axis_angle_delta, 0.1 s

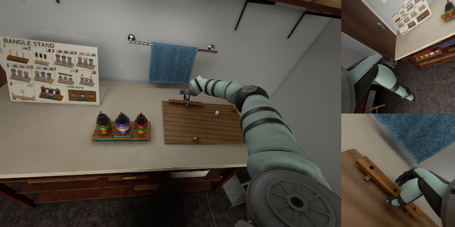R 639 -588 34, 0 0 -100, 84 -55 0, 45, tips 13 10 105, 18 69 106, 3 68 105. L 337 399 306, 0 0 -100, -100 0 0, 81, tips 13 10 103, 18 -89 104, 3 -90 105. Base. Head -37 31. Camera 189 -54 521, 55 -51 -66, -58 -80 14

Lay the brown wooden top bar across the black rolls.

right position: 0.0 -0.1 -0.3; rotation: -0.89 -0.45 0.04 0.1; gripper: 3.9; thumb: 0.0 0.2 0.0; index: 0.0 -0.3 0.0; middle: 0.0 -0.2 0.0
left position: 0.0 0.0 0.0
base: 0.0 0.0 0.0
head: 0.1 0.0
